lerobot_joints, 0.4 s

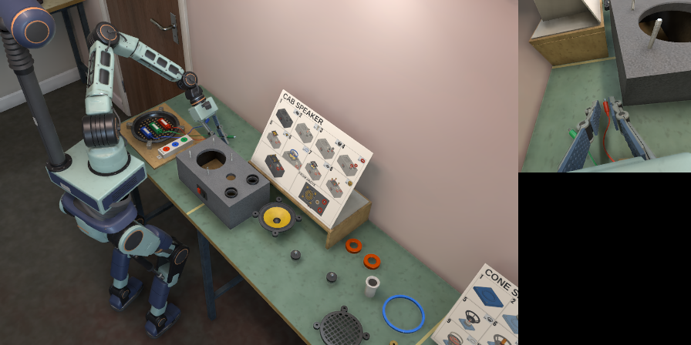R joints -45 64 -55 112 17 33 88, 456 -161 54, -7 -64 -77, -99 10 1, 21. Torso joints 368. Base. Camera -745 -1190 1532, 56 40 -72, 58 -81 1
{"j1.pos": -45.4, "j2.pos": 63.7, "j3.pos": -55.4, "j4.pos": 112.1, "j5.pos": 17.0, "j6.pos": 32.5, "j7.pos": 87.5, "grip.pos": 15, "t1.pos": 367.7, "forward.pos": 0.0, "left.pos": 0.0, "turn_left.pos": 0.0}

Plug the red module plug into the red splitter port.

{"j1.pos": -45.1, "j2.pos": 64.4, "j3.pos": -54.8, "j4.pos": 111.9, "j5.pos": 17.3, "j6.pos": 31.9, "j7.pos": 87.7, "grip.pos": 15, "t1.pos": 367.6, "forward.pos": 0.0, "left.pos": 0.0, "turn_left.pos": 0.0}
